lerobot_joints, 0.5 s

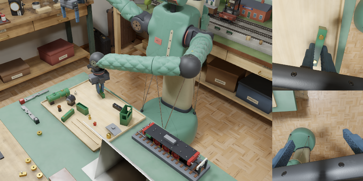R joints -5 119 29 115 -55 96 -145, 558 -450 330, 0 0 -100, 0 -100 0, 110. L joints 104 22 -102 101 -79 81 -35, 728 -64 34, 0 0 -100, -93 37 0, 15. Torso joints 468. Base. Camera 1679 924 1047, -64 -49 -60, -61 79 1
{"right_j1.pos": -5.4, "right_j2.pos": 118.7, "right_j3.pos": 28.8, "right_j4.pos": 114.8, "right_j5.pos": -54.9, "right_j6.pos": 95.9, "right_j7.pos": -144.5, "right_grip.pos": 100, "left_j1.pos": 103.9, "left_j2.pos": 22.1, "left_j3.pos": -101.5, "left_j4.pos": 101.1, "left_j5.pos": -78.9, "left_j6.pos": 81.5, "left_j7.pos": -34.8, "left_grip.pos": 14, "t1.pos": 468.4, "forward.pos": 0.0, "left.pos": 0.0, "turn_left.pos": 0.0}

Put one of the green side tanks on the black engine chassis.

{"right_j1.pos": -5.4, "right_j2.pos": 118.7, "right_j3.pos": 28.9, "right_j4.pos": 114.8, "right_j5.pos": -54.8, "right_j6.pos": 95.9, "right_j7.pos": -144.5, "right_grip.pos": 100, "left_j1.pos": 107.2, "left_j2.pos": 27.7, "left_j3.pos": -99.9, "left_j4.pos": 101.3, "left_j5.pos": -75.6, "left_j6.pos": 85.2, "left_j7.pos": -38.3, "left_grip.pos": 0, "t1.pos": 468.2, "forward.pos": 0.0, "left.pos": 0.0, "turn_left.pos": 0.0}
